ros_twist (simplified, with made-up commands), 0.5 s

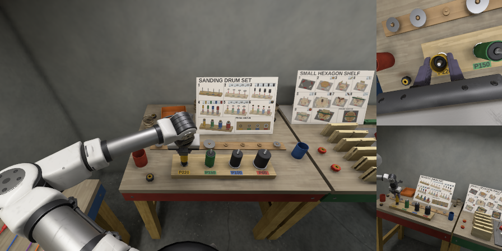R 688 17 119, 38 1 -92, 0 -100 -1, 31. Base. Head 0 41. Camera 254 0 634, 75 0 -66, 0 -100 0

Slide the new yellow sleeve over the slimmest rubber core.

twist: {linear: {x: -0.001, y: 0.001, z: -0.047}, angular: {x: 0.00, y: 0.00, z: 0.00}}
gripper: {position: 0.029}
cmd_vel: {linear: {x: 0.000, y: 0.000}, angular: {z: 0.000}}
head: {pan: 0.00, tilt: 0.00}
